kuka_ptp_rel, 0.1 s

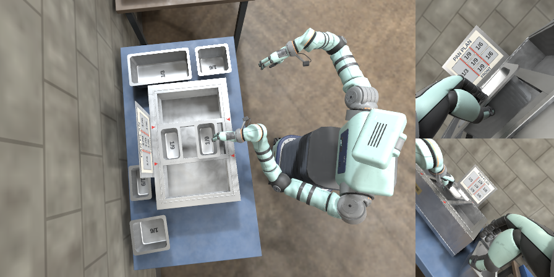R joints 31 70 21 119 104 -86 34, 520 -332 262, 34 16 -93, 84 40 37, 37, tips 13 15 104, 18 64 105, 3 65 105. L joints 71 3 -25 79 5 -103 85, 698 14 163, 50 14 -86, -82 -25 -52, 0, tips 12 -33 104, 17 -44 105, 3 -45 106. Torso joints 145. Base. Camera 705 186 1349, 2 -14 -99, -99 -16 0

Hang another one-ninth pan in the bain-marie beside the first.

R: PTP_REL {A1 -0.04, A2 0.01, A3 0.06, A4 0.03, A5 0.03, A6 -0.01, A7 0.01}
R: GRIP(37.5)
L: PTP_REL {A1 1.93, A2 1.15, A3 -0.68, A4 -4.45, A5 0.22, A6 3.69, A7 0.19}
